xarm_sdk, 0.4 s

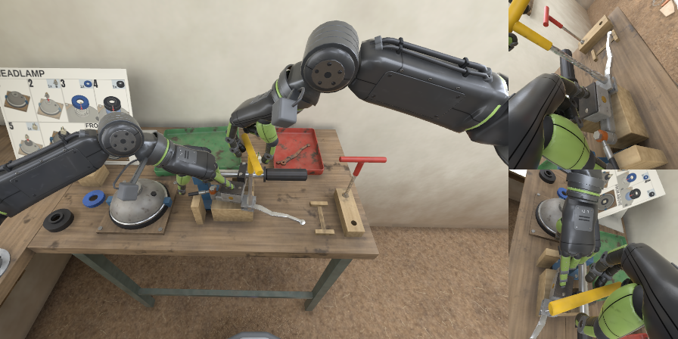R 436 4 1038, 0 -1 -100, 45 89 -1, 40, tips 15 20 124, 24 74 125, 6 74 125, -10 40 66, -21 39 60. L 446 114 913, 18 -6 -98, -8 99 -7, 72, tips 15 12 123, 16 -106 124, 7 -43 75, -10 -40 66, -22 -39 59. Base. Head 0 47. Camera 102 1 1353, 68 0 -73, 0 -100 0
right.set_servo_cartesian([436.4, 4.4, 1038.5, -179.6, 0.2, 153.1])
right.set_gripper_position(351)
right.move_thumb(14.8, 19.6, 124.2)
right.move_index(23.5, 74.3, 125.0)
right.move_middle(6.1, 74.3, 125.0)
right.move_ring(-9.9, 40.2, 65.9)
right.move_little(-21.2, 39.2, 59.8)
left.set_servo_cartesian([446.4, 114.5, 913.5, -175.8, 9.8, -174.8])
left.set_gripper_position(637)
left.move_thumb(15.3, 12.4, 122.9)
left.move_index(15.7, -105.7, 123.7)
left.move_middle(6.6, -43.2, 74.6)
left.move_ring(-10.1, -39.9, 66.0)
left.move_little(-21.7, -39.4, 59.5)
base.move(0.0, 0.0, 0.0)
head.move(0.1, 47.1)

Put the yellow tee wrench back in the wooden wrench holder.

right.set_servo_cartesian([436.7, 4.6, 1040.6, -179.8, 0.0, 168.8])
right.set_gripper_position(288)
right.move_thumb(15.4, 24.7, 123.7)
right.move_index(23.5, 70.8, 125.0)
right.move_middle(6.1, 70.4, 124.5)
right.move_ring(-9.9, 40.0, 65.4)
right.move_little(-21.0, 39.3, 59.8)
left.set_servo_cartesian([446.6, 114.4, 913.4, -175.8, 9.8, -174.8])
left.move_thumb(15.4, 12.0, 122.6)
left.move_index(15.6, -105.4, 123.7)
left.move_middle(6.6, -43.2, 74.7)
left.move_ring(-10.1, -39.9, 65.9)
left.move_little(-21.4, -39.4, 58.8)
base.move(0.0, -0.1, 0.0)
